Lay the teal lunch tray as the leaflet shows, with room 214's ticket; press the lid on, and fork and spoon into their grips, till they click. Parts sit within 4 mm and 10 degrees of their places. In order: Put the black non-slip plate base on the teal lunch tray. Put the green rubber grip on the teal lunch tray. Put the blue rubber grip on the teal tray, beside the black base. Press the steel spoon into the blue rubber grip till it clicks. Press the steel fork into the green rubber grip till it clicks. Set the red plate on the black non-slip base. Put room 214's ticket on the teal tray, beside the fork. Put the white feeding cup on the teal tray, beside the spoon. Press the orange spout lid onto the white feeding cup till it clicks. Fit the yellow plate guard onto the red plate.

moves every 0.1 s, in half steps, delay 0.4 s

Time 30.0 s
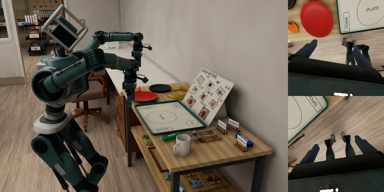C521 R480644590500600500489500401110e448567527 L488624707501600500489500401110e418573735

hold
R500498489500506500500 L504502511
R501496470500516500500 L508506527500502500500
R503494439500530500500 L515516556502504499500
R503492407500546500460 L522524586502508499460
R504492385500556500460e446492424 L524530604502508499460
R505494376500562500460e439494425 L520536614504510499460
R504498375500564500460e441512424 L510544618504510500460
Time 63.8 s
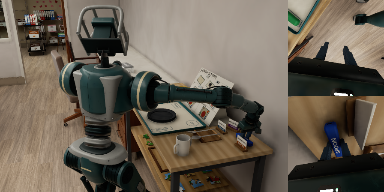C521 R634692570492597524405500468027e583608518 L455660655500600501434501425045e382622655

R415454524497468497500 L491494486500444500500
R401480531495462498500e496492482 L492496486499446498500e491488499
R391502535495458498500e499492496 L492498486499446498500e489478500
R389510535496456500500 L491498488498444501500e489486500
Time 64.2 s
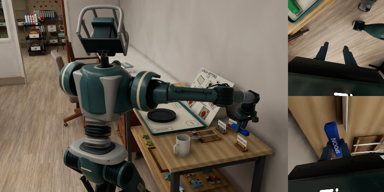C521 R626677572491597522409501458027e582603510 L454659653500600501457501410045e381622654

R389516534496456501500 L491500486498444501500
R386518537498454501500 L492502486500444500500
R387516536498456501500 L492504486500444500500
R385514535498456501500 L491504486500444500500
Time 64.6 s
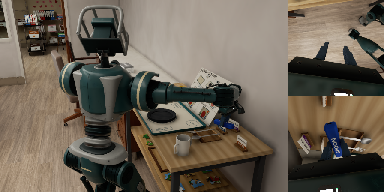C521 R604673579488598516426502433027e580602504 L452659650501600501497501400045e379620654

R387514536499456503500e510490556 L491506488500448500500
R384516538500456504500e509486569 L493506488500450500500
R386516537500456504500 L494506489497458499500
R389514535500456504500 L495504491497468499500
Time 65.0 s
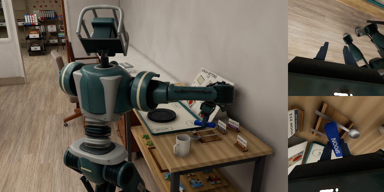C521 R579677587484598509452500412027e581601509 L450659647501600500539500408045e377620653

R387516534500456506500 L498500494500480500500
R387520534500456506500 L499500498500490500500
R395524533500460506500e484506600
R406526529502466506500e479512591
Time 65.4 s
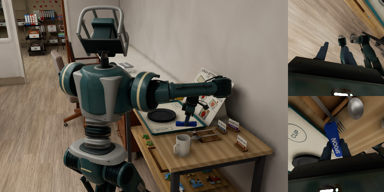C521 R555680594480598502484499401027e583599524 L449660645501600500567499426045e375621652

R431524522502474506500e481514567
R458518514501484504500
R481508507501492502500
R494502502
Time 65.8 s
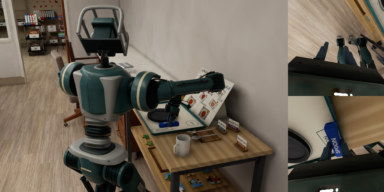C521 R531685601476597494516498401027e581600545 L448660644501600500573499431045e375621652

R500500500
hold
hold
hold
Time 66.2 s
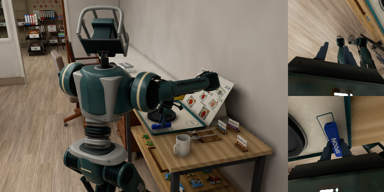C521 R523688604475597493526499404027e578602555 L448660644501600499572499431045e375621652

hold
R503498501
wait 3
R502504506
R504508511498500501500
R503514514
R504520511498498501500
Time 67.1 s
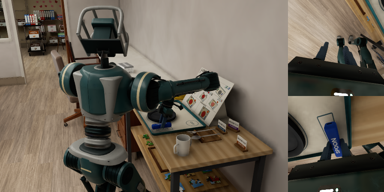C521 R523688604475597493526499404027e578602555 L448660644501600499572499431045e375621652

R503520507
R501512504
R500506500
R500502500500500500519
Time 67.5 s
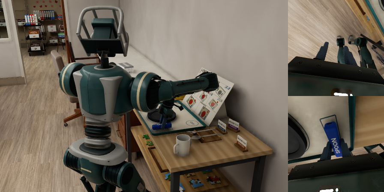C521 R524690606475596492526499404027e578603557 L448660644501600500572499431045e375621652

hold
hold
hold
hold
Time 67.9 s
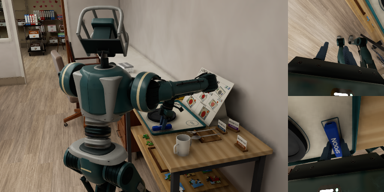C521 R524692607475596491527498404027e577605559 L448660644501600500572499431045e375621652

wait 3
R502492499
R506482500
R514466497
R522454492501500497500
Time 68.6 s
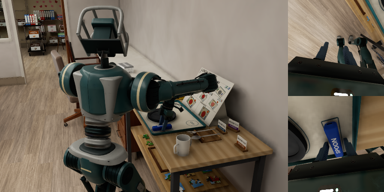C521 R524692607475596491527498404046e577605559 L448660644501600500572499431045e375621652

R545452479502500493500
R570460465503500490486e519470433
R591470453505500490500e519476414
R602480448504500488500
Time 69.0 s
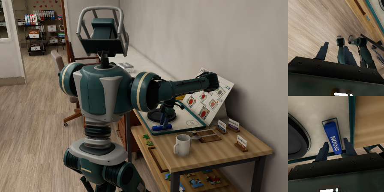C521 R526687607475596491527498404046e578603557 L448660644501600499572499431045e375621652

R605488445503500486500
R606490447503500486500
R605500445503500486500
R605508445503500486500e494510421
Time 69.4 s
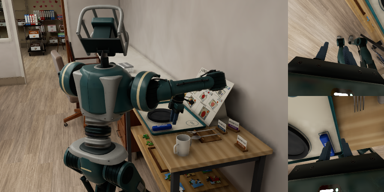C521 R542679598482598494527499404032e582597542 L448661644501600499572499431045e375621652

R599516450503500486500
R590522455502500489500
R568520466501502491500
R542512480502502493500
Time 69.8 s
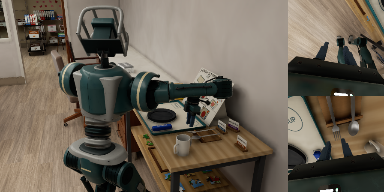C521 R565678587492600497527500404032e583599521 L448660644501600499572499431045e375621652

R518506491
R505502496
hold
hold
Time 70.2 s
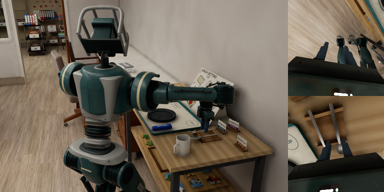C521 R582682578499600500526500403032e581602509 L448660644501600500572499431045e375621652

hold
hold
hold
R499500503
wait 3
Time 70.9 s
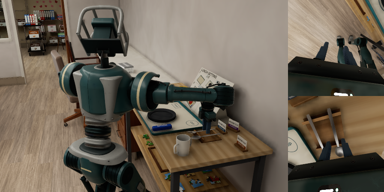C521 R583683578500600500526500403032e581602507 L448660644501600500572499431045e375621652

R497510497
R493522494
R493532494500498500500
R494536496
R497528497
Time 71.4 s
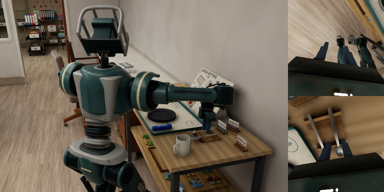C521 R583683578500600500526500403032e581602508 L448660644501600500572499431045e375621652

R497518499
hold
R500502500
R500500500500500500468
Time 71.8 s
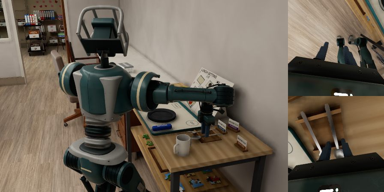C521 R582689577500600500527500404032e581603509 L448660644501600500572499431045e375621652

hold
hold
hold
hold
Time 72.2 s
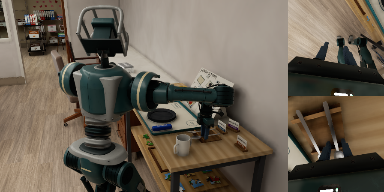C521 R582691577500600500527500404032e581603509 L448660644501600500572499431045e375621652

hold
hold
hold
R501490502500504500500 L509500495
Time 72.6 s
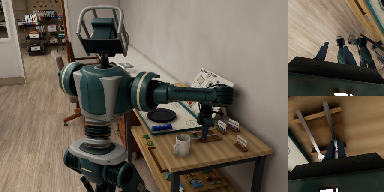C521 R582691577500600500527500404009e581603509 L448660644501600500572499431045e375621652

R500478504500510500500 L519500488502504499500
R496466512501526502500 L535498478503508497500
R491458521501544502500 L548496469502510495500
R487464528500560500500 L562498461502514493500
R487474533500570500500 L571500456503516492500e575506517
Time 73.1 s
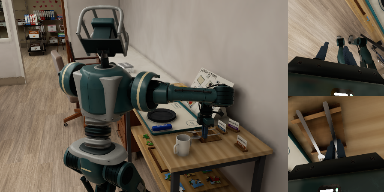C521 R582690577500600500526500403009e581603509 L449660644501600499572499431045e376621652

R486488535500574500500 L575502455503516492500
R486498535502574499500 L577506454503516490500
R486502535502574499500 L576512452503516490500
R486502535503576501500 L574516453505516492500
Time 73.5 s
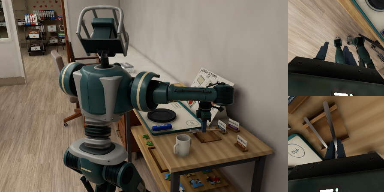C521 R580682581500600500495500400009e582602511 L459660638505600501567498426045e387624656

R486502535501576502500 L574522453505516492500
R486504535500576500500 L573526455505516492500
R486504535500576500500 L569532457503516492500
R484502536502578499500e500496540 L569536457503516492500
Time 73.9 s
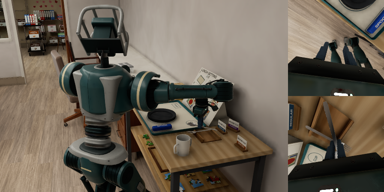C521 R577681588500600500444500417009e583601518 L476661628511599503557496418045e405626657

R484502536500576500500e500494539 L569538457506516493500
R486502535501576502500e498494539 L567540457506514493500
R485504534501576502500 L562542461505514492500
R487502535502576499500 L557538465505514492500
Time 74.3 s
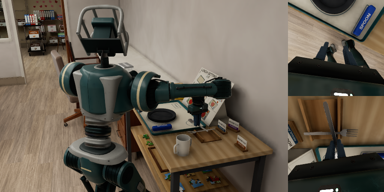C521 R574682596500600501408500461009e583601526 L491667618517598505546497412045e421630654

R486506535500576500500 L546532470504510494500
R486510535500576500500 L536524478503506497500
R483516534501576502500 L523516487501504497500
R486522535503576501500 L511508494
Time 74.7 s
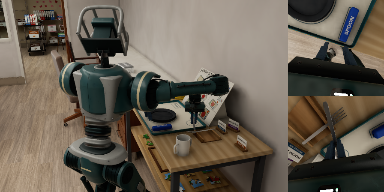C521 R571682604500600501402500518009e583600535 L506676609522597507536499407045e434634649

R487526533500572500500e490510542
R486524531500564500500e488506543 L500500500
R489518521500548500500
R494512513500532500500
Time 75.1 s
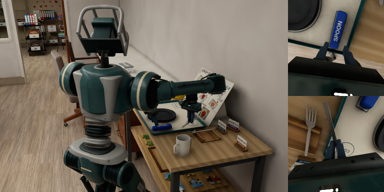C521 R567685612500600501427500568009e582601543 L514681604525596508531500405045e441637644

R498506507500516500500
hold
hold
hold
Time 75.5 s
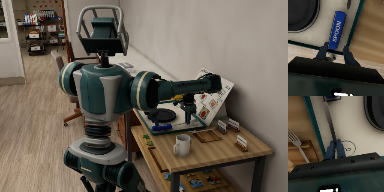C521 R565690618501600500465500594009e580603551 L515682604525596508531500405045e441637644

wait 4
R501502497 L504504505500504500500
R501506497501502502500 L508508510
R499508498 L511518513501504502500
R500506500 L513528512501504502500
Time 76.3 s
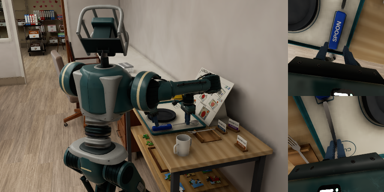C521 R564691619501600500472500596009e579604552 L515682604526596508531500405045e441637644

R500506500 L512536508500504500500
R500504500498502501500 L510536505
L505526502
R500500500500500500500 L503514501
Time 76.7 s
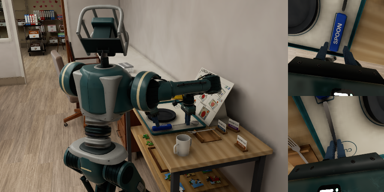C521 R565692618500600501473499596009e580604552 L516684606525596507528500404045e441637644

hold
L500502500
L500500500500500500460
L500500500500500500460
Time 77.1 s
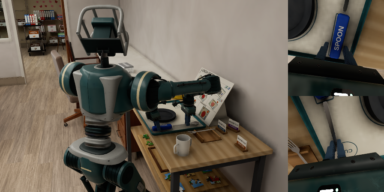C521 R565692618499600500474500596009e579605553 L518691607525597507527500404045e441640642

L500500500500500500460
L500500500500500500464
L500500500
hold
